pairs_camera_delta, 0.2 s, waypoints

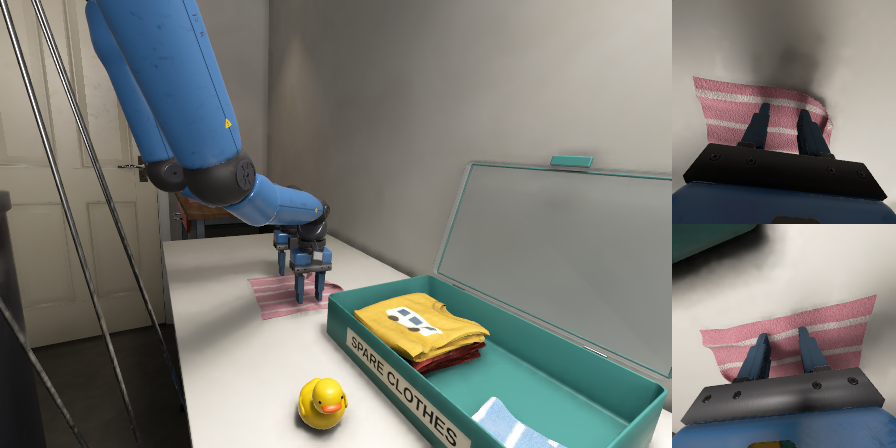R -68 183 800, -6 97 22, -91 3 -40, 41. L -142 141 967, -7 97 22, 92 -3 40, 40. Base. Camera 1169, 6 -97 -22

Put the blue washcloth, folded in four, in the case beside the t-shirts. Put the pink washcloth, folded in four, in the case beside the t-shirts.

R: position x=+0 y=+8 z=+2 rotation rx=+0.1 ry=-0.5 rz=-0.1 | L: position x=-1 y=+8 z=+2 rotation rx=-0.2 ry=-0.4 rz=-0.8 | base forward=+0 left=+0 turn_left=+0.0
